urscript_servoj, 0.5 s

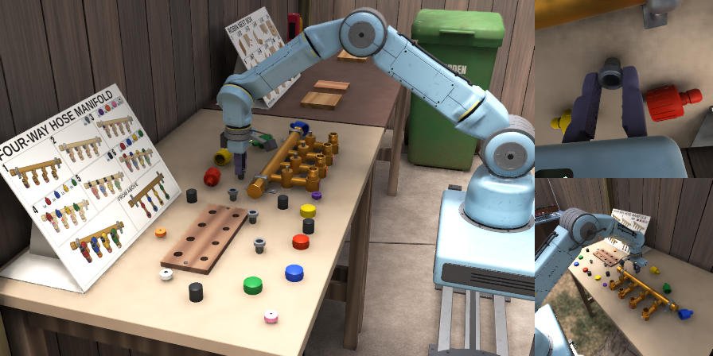R joints 0 50 7 76 -23 63 -9, 680 44 33, 1 0 -100, 0 100 0, 22. Torso joints 493. Camera 204 1311 662, 27 -86 -44, -95 -30 0
servoj([-0.0041, 0.8776, 0.1194, 1.3279, -0.4082, 1.0947, -0.1489])
rq_move(176)
set_torso([0.493])

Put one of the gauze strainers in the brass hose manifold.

servoj([-0.0003, 0.7028, 0.1230, 1.4519, -0.4086, 1.1536, -0.1688])
rq_move(206)
